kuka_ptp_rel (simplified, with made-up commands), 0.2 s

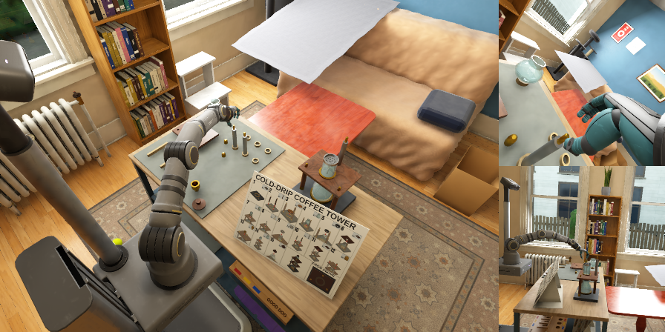R joints -39 64 -14 47 -6 21 24, 657 363 185, 23 8 -97, 92 32 24, 39, tips 13 13 105, 18 65 105, 4 65 105. Torso joints 586. Base. Camera -29 -431 1063, 46 47 -75, 70 -71 -1

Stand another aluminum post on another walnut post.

PTP_REL {A1 -0.74, A2 1.54, A3 -1.32, A4 0.52, A5 -0.09, A6 -1.65, A7 1.77}
GRIP(40.1)
